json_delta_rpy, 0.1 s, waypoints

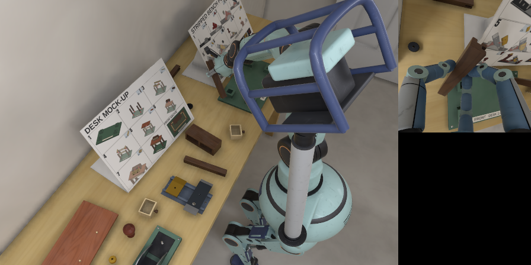R 395 -242 159, 50 -28 -82, -44 -90 4, 16, tips 0 -24 146, 8 9 143, -7 9 143. Base. Camera -40 721 1167, 28 -52 -80, -88 -48 1

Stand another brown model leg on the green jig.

{"arm": {"position": {"x": -8.1, "y": -27.1, "z": 0.0}, "rotation": {"roll": -11.3, "pitch": -9.2, "yaw": -8.1}, "grip": 0.01, "thumb": {"thumb_x": 0.0, "thumb_y": 10.2, "thumb_z": -3.6}, "index": {"index_x": -0.7, "index_y": -5.0, "index_z": -1.5}, "middle": {"middle_x": 1.5, "middle_y": -5.9, "middle_z": -1.8}}, "base": {"forward": 0.0, "left": -0.5, "turn_left": 0.0}}
